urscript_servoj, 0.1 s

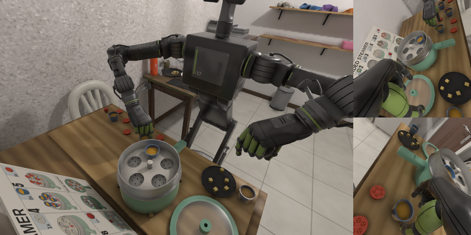R joints 73 50 -86 111 91 -50 -25, 412 -99 896, 0 0 -100, 17 98 0, 39, tips 15 10 124, 15 84 126, 6 43 74, -10 40 66, -21 39 59. L joints 93 82 -78 110 114 -71 -32, 408 313 1068, 1 0 -100, -50 86 -1, 39, tips 15 -10 124, 15 -84 125, 6 -43 74, -10 -40 66, -21 -39 59. Torso joints 426. Base. Camera 772 302 1378, -67 -45 -59, -60 80 8
servoj([1.2721, 0.8802, -1.5051, 1.9409, 1.5917, -0.8791, -0.4353]) # right
rq_move(153) # right
set_thumb([0.015, 0.010, 0.124]) # right
set_index([0.015, 0.084, 0.126]) # right
set_middle([0.006, 0.043, 0.074]) # right
set_ring([-0.010, 0.040, 0.066]) # right
set_little([-0.021, 0.039, 0.059]) # right
servoj([1.6171, 1.4234, -1.3558, 1.9127, 1.9973, -1.2425, -0.5613]) # left
rq_move(152) # left
set_thumb([0.015, -0.010, 0.124]) # left
set_index([0.015, -0.084, 0.125]) # left
set_middle([0.006, -0.043, 0.074]) # left
set_ring([-0.010, -0.040, 0.066]) # left
set_little([-0.021, -0.039, 0.059]) # left
set_torso([0.426])
set_base([0.000, 0.000, 0.0000])

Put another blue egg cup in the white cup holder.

servoj([1.2573, 0.8732, -1.5408, 1.9226, 1.5753, -0.8379, -0.4520]) # right
rq_move(152) # right
set_thumb([0.015, 0.011, 0.124]) # right
set_index([0.015, 0.083, 0.126]) # right
set_middle([0.007, 0.043, 0.073]) # right
set_little([-0.021, 0.039, 0.060]) # right
set_ring([-0.010, -0.041, 0.066]) # left
set_base([0.000, 0.000, 0.0006])
